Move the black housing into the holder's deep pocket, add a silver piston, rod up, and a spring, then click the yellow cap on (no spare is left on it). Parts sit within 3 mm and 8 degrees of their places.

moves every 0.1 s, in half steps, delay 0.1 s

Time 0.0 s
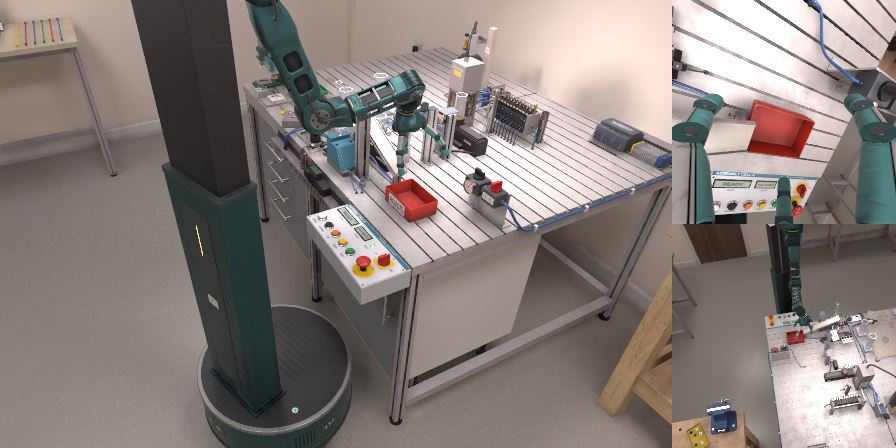C538 R558686572529595487531478408148t500416653i573542653m427542653e485636542

hold
R505498505500494500500t500506500i495497500m505497500
R511494515502484500500t500512500i490494500m510494500
R520490524502474498500t500511500i490494500m510494500
R524488531502468498500t500508500i491495500m509495500
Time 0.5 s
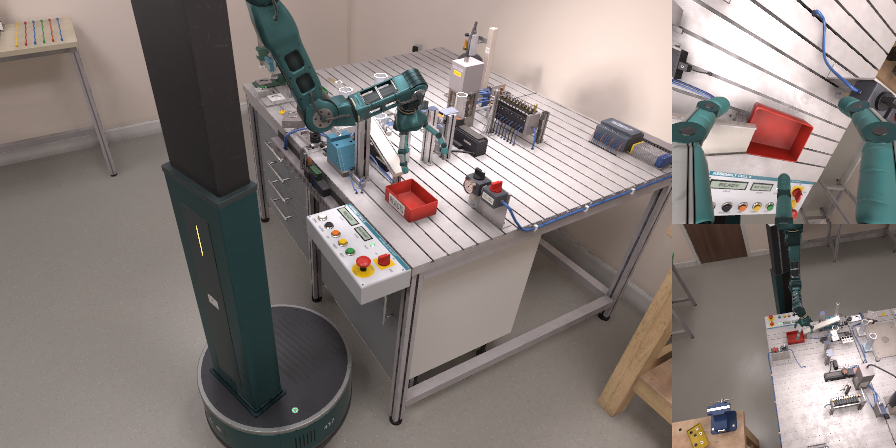C538 R559685574530595490538478410133t500425653i565537653m435537653e486635543

R528486534502464498500t500506500i491495500m509495500
R528486534503464496500t500505500i491495500m509495500
R528486532501464496500t500506500i491495500m509495500
R526484532501462496500t500507500i491495500m509495500
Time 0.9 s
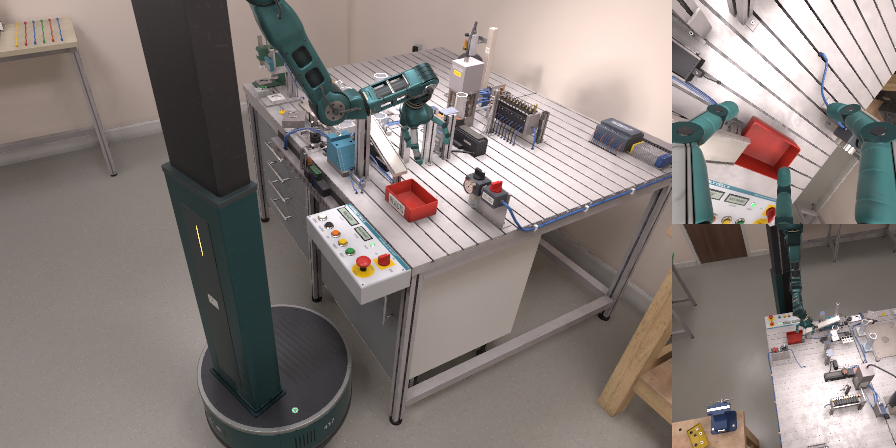C538 R565682582534594500559478422111t500433653i554531653m446531653e494632546

R527482530499462496500t500508500i490494500m510494500
R527484530499464494500t500508500i490494500m510494500
R527482528497464493500t500508500i491495500m509495500
R527482526495464493500t500508500i496498500m504498500
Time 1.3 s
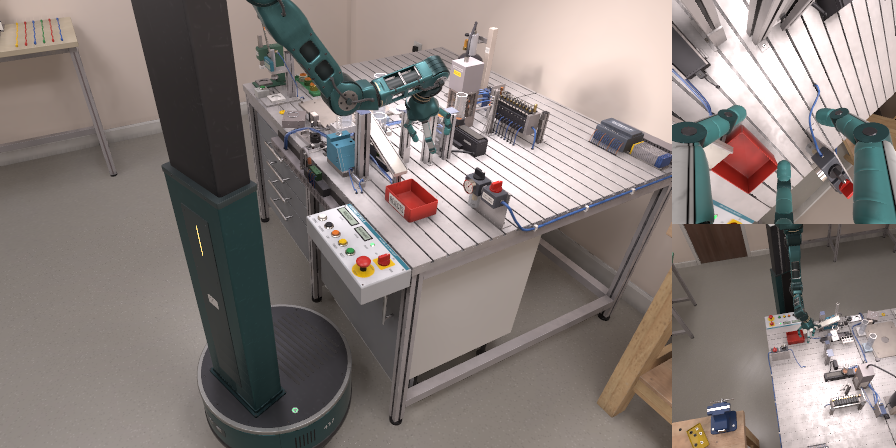C538 R571679589536593509577475442086t500443653i542524653m458524653e501627549

R526480524495464493500t500508500i497498500m503498500
R526480524496464491500t500509500
R526478522494466491500t500507499i487493497m513493497
R526478522492466490500t500502500i499499500m501499500
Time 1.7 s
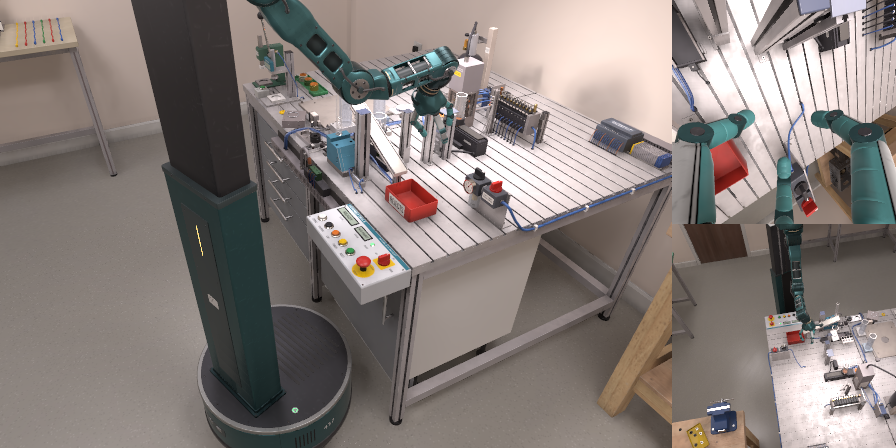C538 R577675594539591515588468465072t500454653i538522653m462522653e508621553

R525476519491466492500t500501500i502501500m498501500
R523476517489466492500
R524474515490466490500
R522474513488466489500
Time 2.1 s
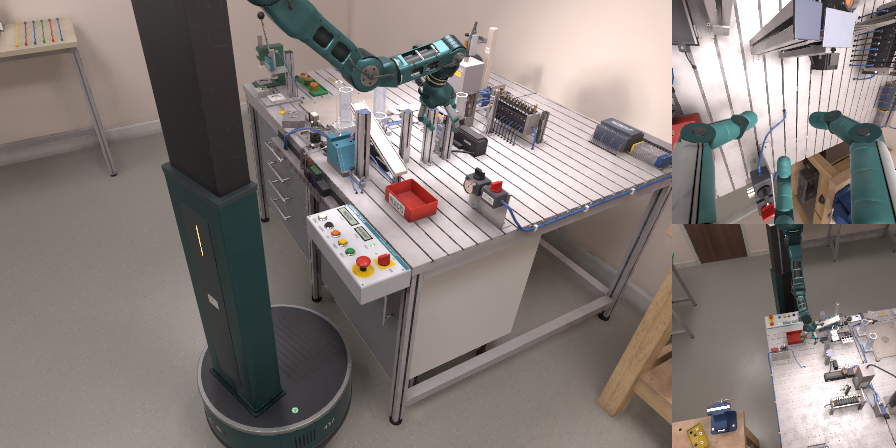C538 R582670598540589519592461491070t500456653i537521652m463521652e514614558

R522474511487466491500
R524472511486466491500
R523472509486468491500
R521470506484468491500
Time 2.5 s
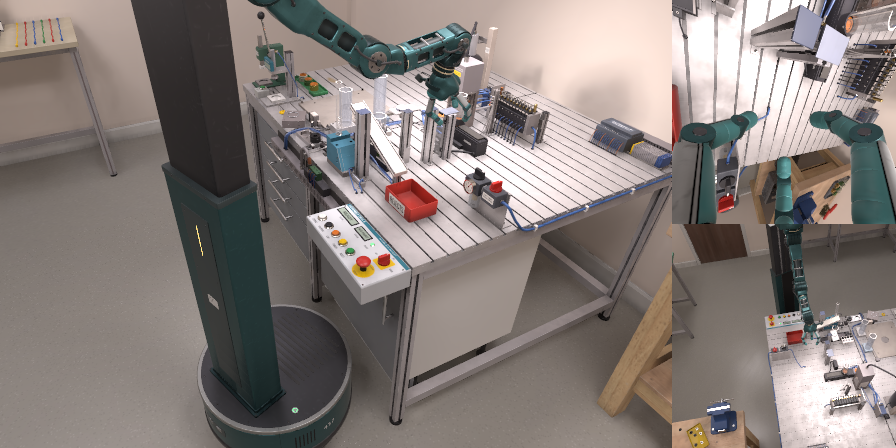C538 R587664600541588521587455518070t500456653i537522652m463522652e519608562

R522470504484468491500
R522468502484468491500
R520468500481470492500
R519466498479470492500
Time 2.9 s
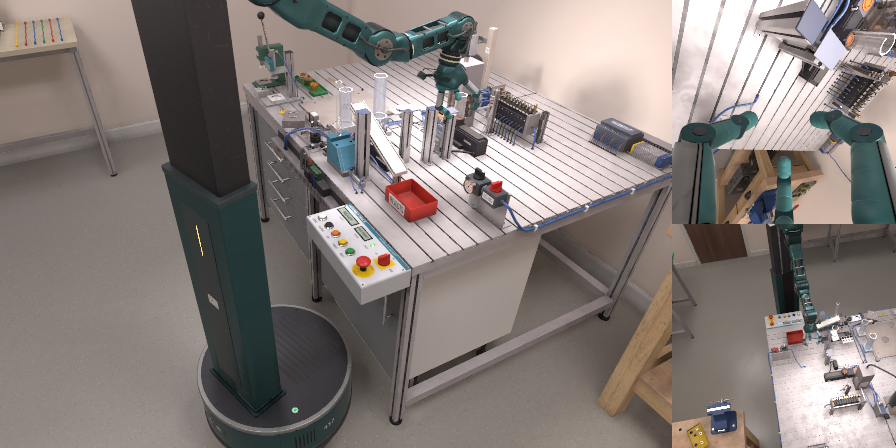C538 R592657601542588521577453543070t500456653i537522652m463522652e522601566

R517468497481474494500
R513474496485478495500
R509482498491486496500
hold
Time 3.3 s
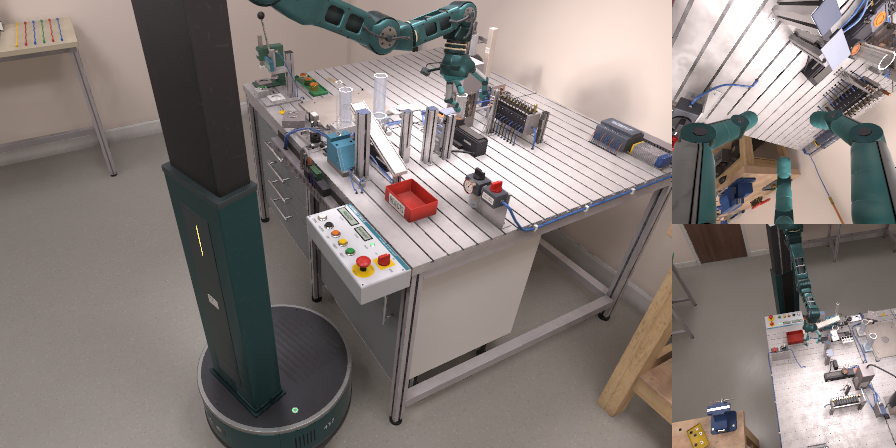C538 R595651600542589518565457562070t500456653i537522652m463522652e524595569

R500498498498500500500
hold
hold
B500500498
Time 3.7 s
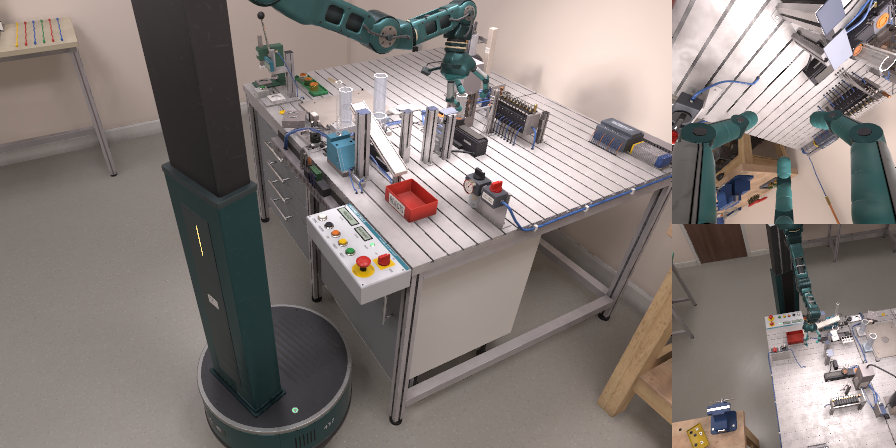C538 R595651600543589517564457563070t500456653i537522652m463522652e524595570

B500500494
B500500487
B500500480
B500500474
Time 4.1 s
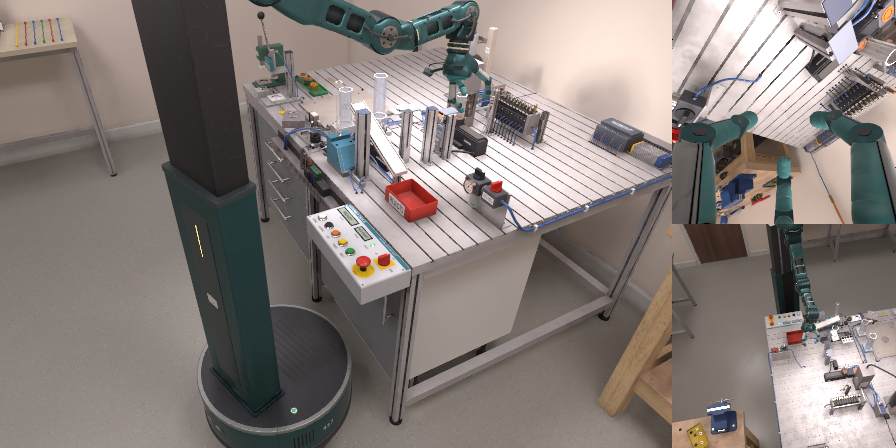C538 R597651597543589516566457562070t500456653i537522652m463522652e525595568

R502500498 B500500468
B500500463
R500500498 B500500457
B500500451
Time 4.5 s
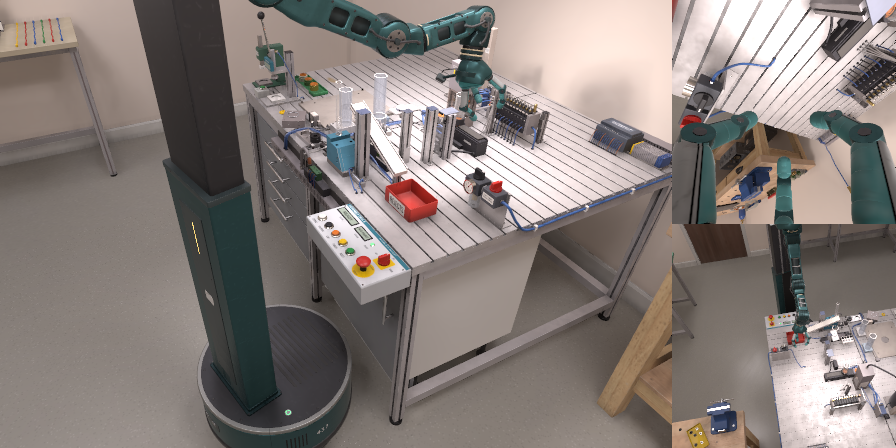C538 R604651581544589511572457555070t500456653i537522652m463522652e530594561

B500500446
R500500498 B500500441
B500500437
B500500433
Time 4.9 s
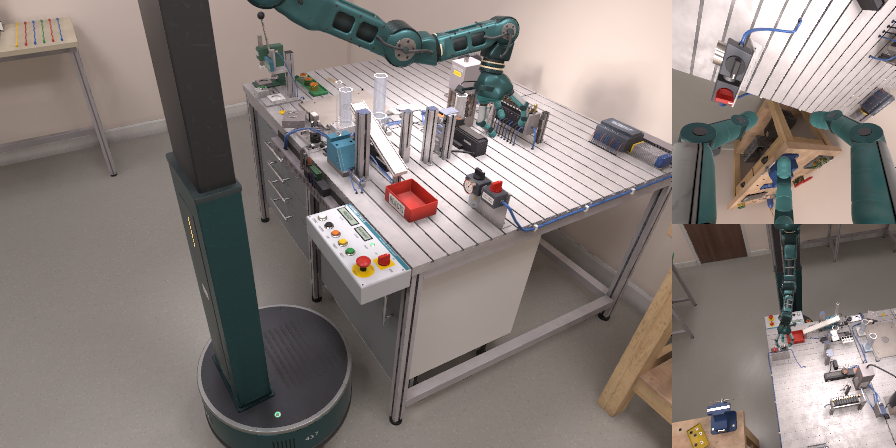C538 R612651553546589504580457542070t500456653i537522652m463522652e535594547

B500500429
B500500424
R500498498 B500500421
B500500419
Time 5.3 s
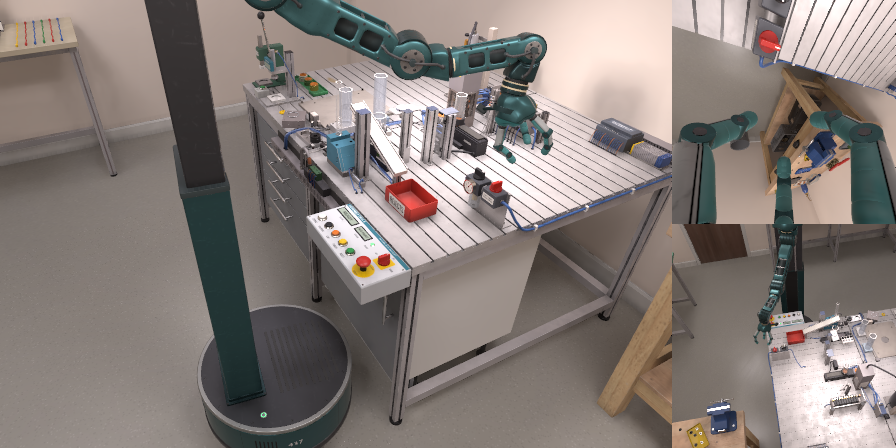C538 R616651517545589494587457524070t500456653i537522652m463522652e539594527

B500500417
B500500415
B500500414
B500500413
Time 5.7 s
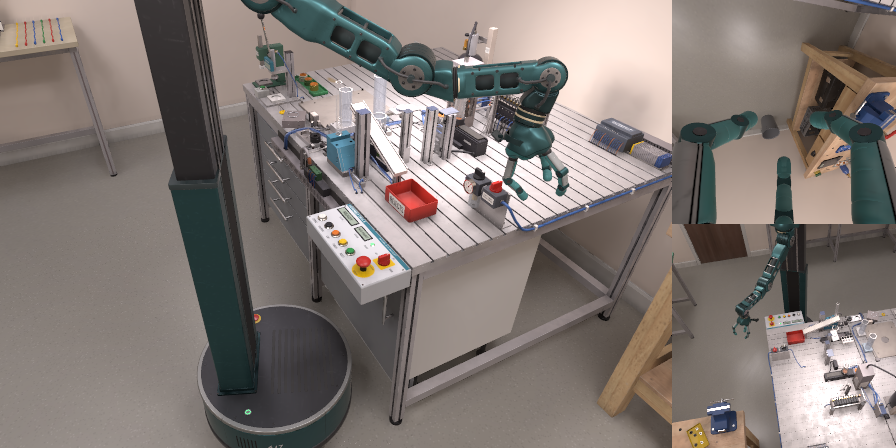C538 R610651474543589483590457502070t500456653i537522652m463522652e538594503

R498500500 B500500413
B500500412
B500500413
B500500414
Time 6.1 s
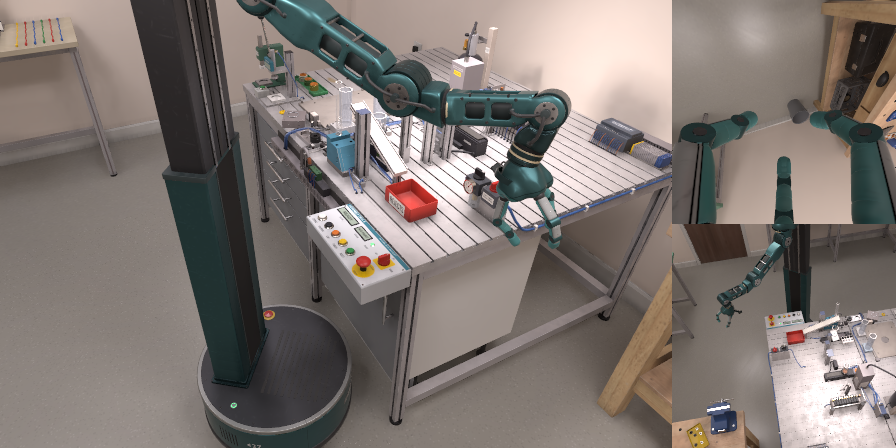C538 R593651433537589473588457479070t500456653i537522652m463522652e531594480

B500500416
B500500418
B500500421
B500500423
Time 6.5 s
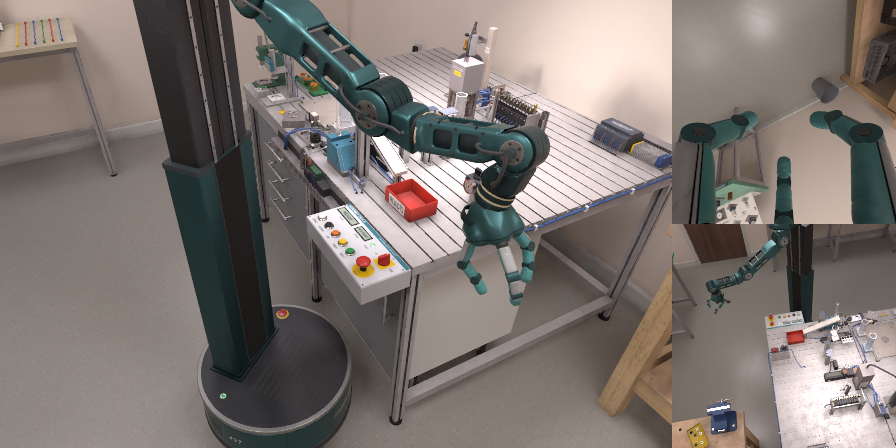C538 R568651399529589465580457458070t500456653i537522652m463522652e519594459

B500500427
B500500431
R502500502 B500500435
B500500439
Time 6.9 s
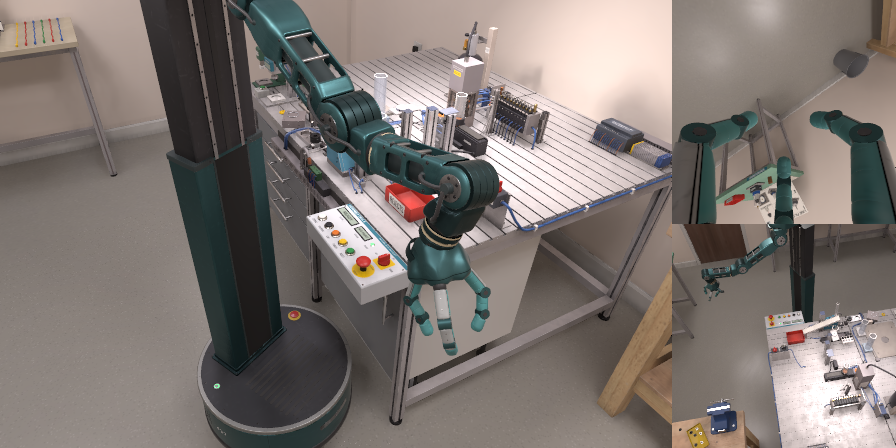C538 R539651375521589459569457442070t500456653i537522652m463522652e504594444

B500500444
B500500449
B500500454
R502500500 B500500460
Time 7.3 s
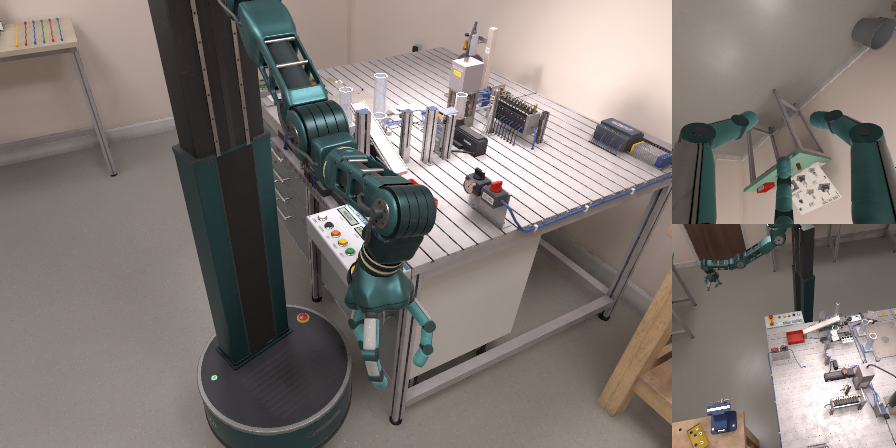C538 R515651362514589456559457431070t500456653i537522652m463522652e491595435

B500500466
B500500472
B500500478
R502498500 B500500484
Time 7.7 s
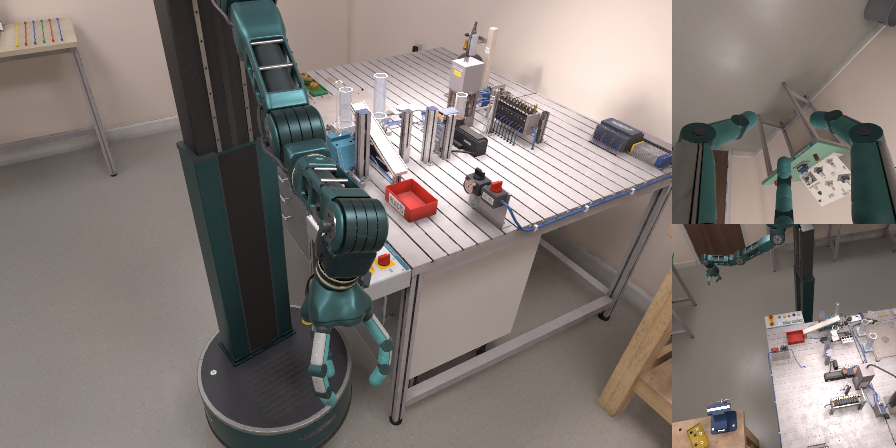C538 R500651356510589455552457426070t500456653i537522652m463522652e482594431

R504498501 B500500491
B499500497
B494500500
B485500501
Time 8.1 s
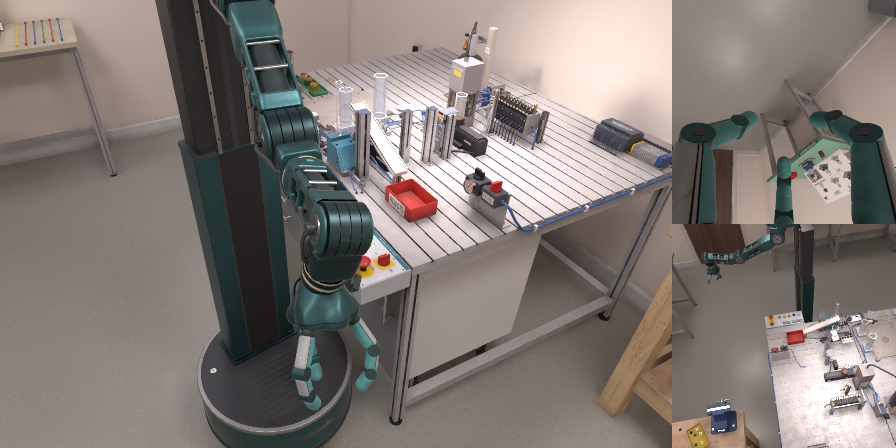C538 R496651355509589455550457425070t500456653i537522652m463522652e479594430

R497498504 B475500501
B466500500
B458500500
B450500500
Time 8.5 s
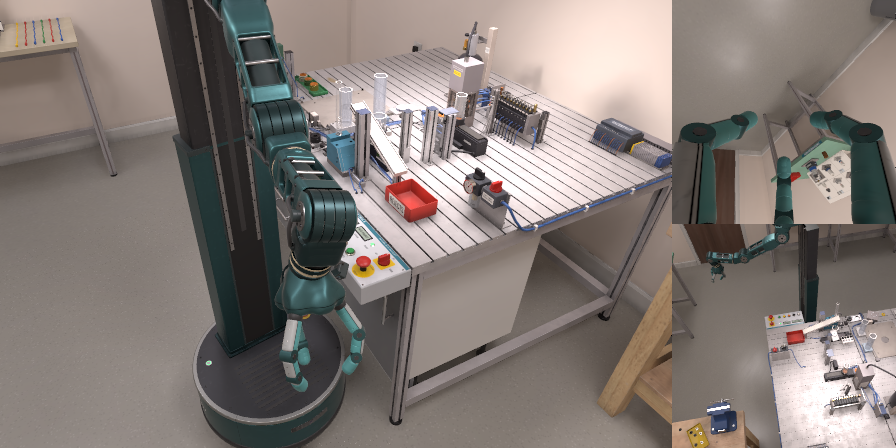C538 R490651364508589455550457425070t500456653i537522652m463522652e474594438

B444500500
B438500500
B434500500
B431500500
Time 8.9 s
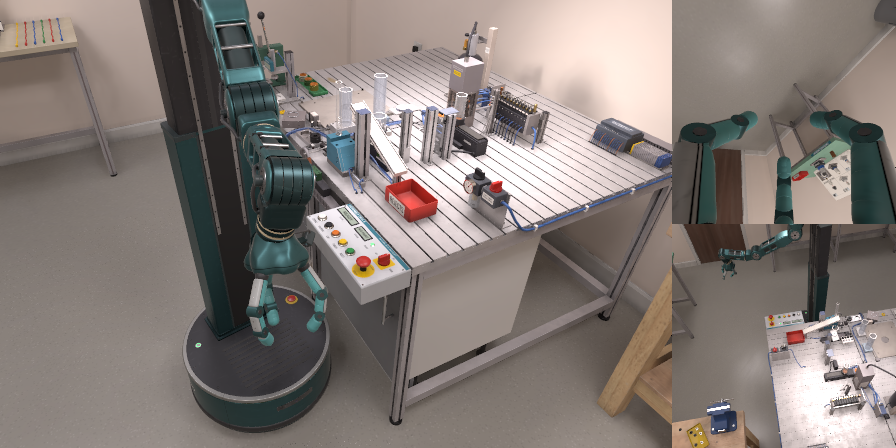C538 R476651384509589455550457425070t500456653i537522652m463522652e461594457

B430500500
B430500500
B431500500
B433500500
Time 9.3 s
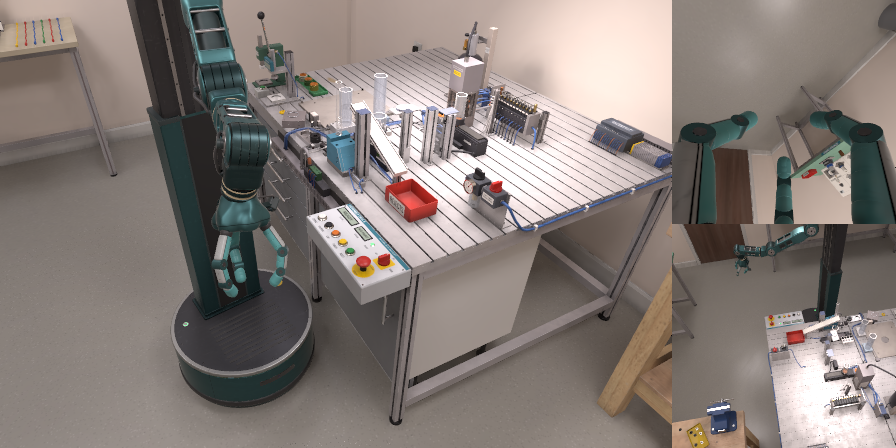C538 R458651409509589455550457425070t500456653i537522652m463522652e444594481

B436500500
B442500500
B448500500
B455500500
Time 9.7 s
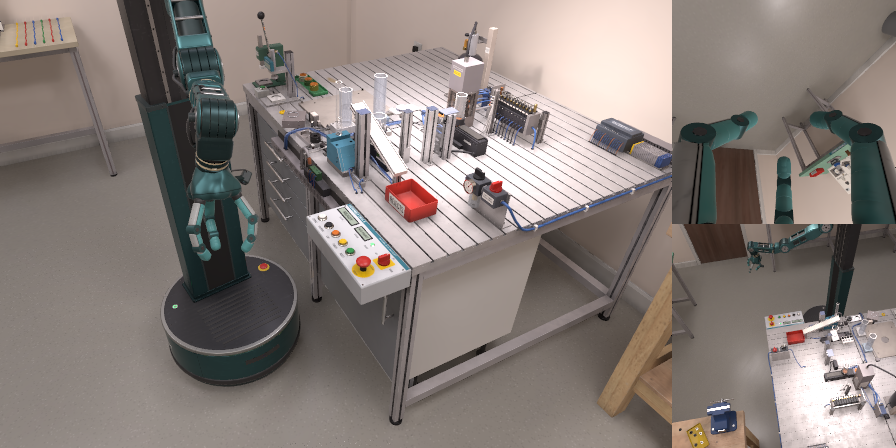C538 R443650431509589455550457425070t500456653i537522652m463522652e428594503

B463500500
B472500500
B481500500
B491500500
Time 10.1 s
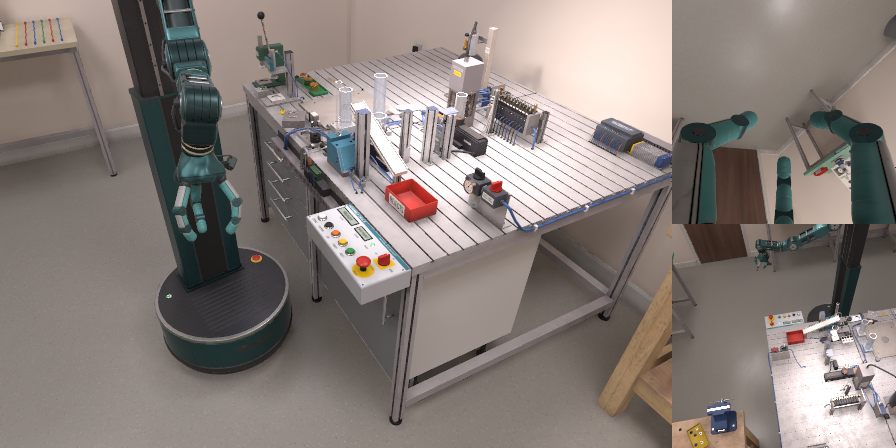C538 R434650443509589455550457425070t500456653i537522652m463522652e418595517

B498500501
B501500505
B501500511
B500500518
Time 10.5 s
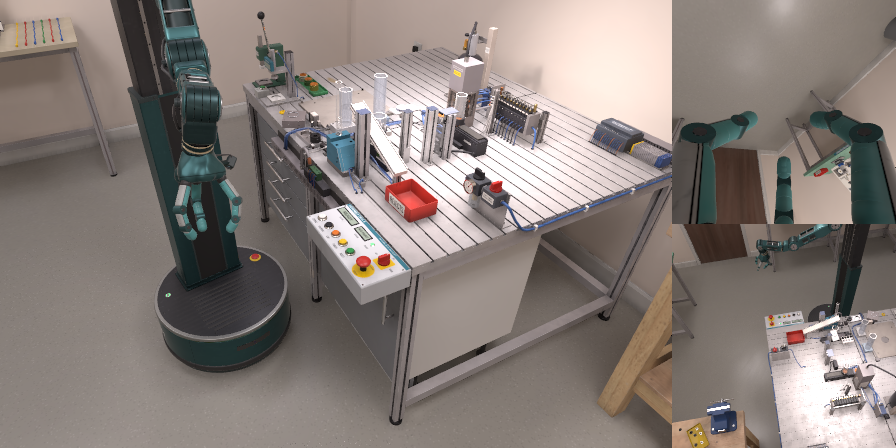C538 R436651444509589455551457425070t500456653i537522652m463522652e418594519

B500500523
R501498504 B500500528
B500500533
B500500538
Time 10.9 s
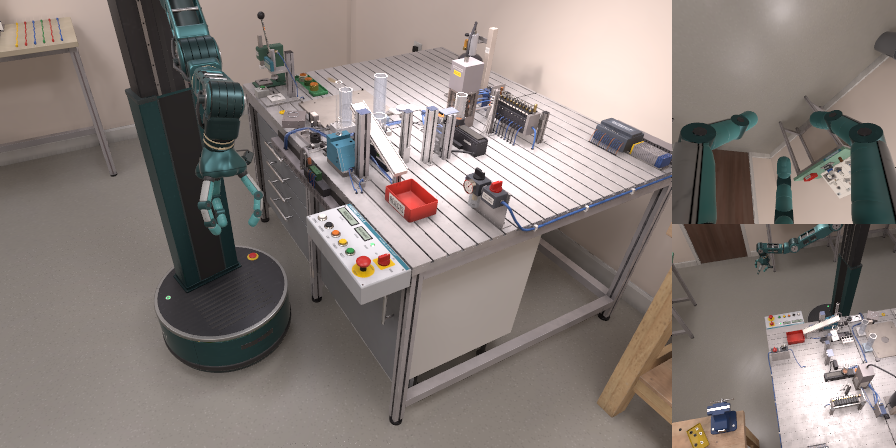C538 R447651448512589456556457429070t500456653i537522652m463522652e423594521

R502500498500498500500 B500500543
B500500548
B500500552
B500500556
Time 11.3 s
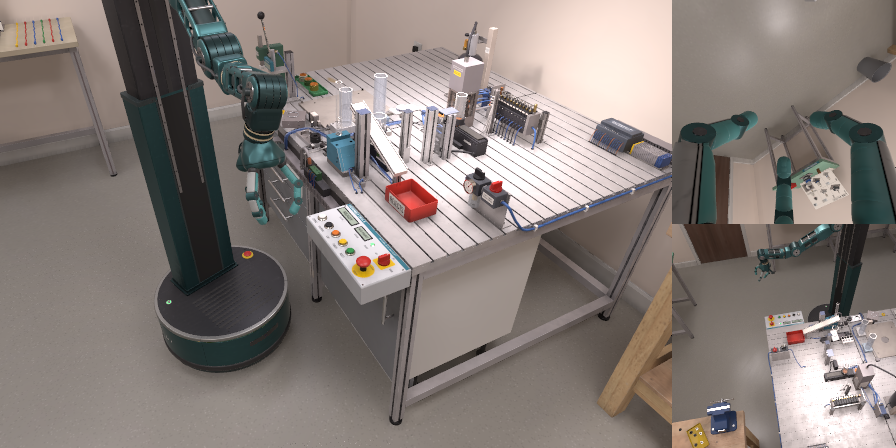C538 R468651458518589458565457438070t500456653i537522652m463522652e434594527

R502500502 B500500560
B500500564
B500500568
B500500572
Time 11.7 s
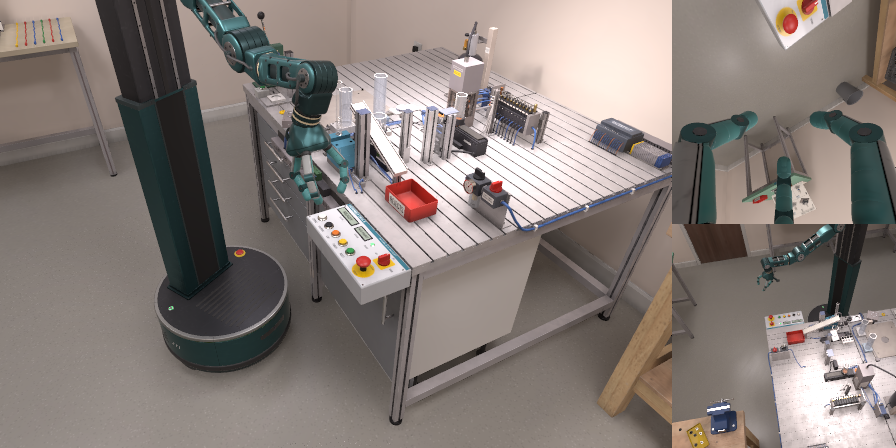C538 R494651476526589462576457451070t500456653i537522652m463522652e447595538

B500500575
B500500577
B500500579
B500500582
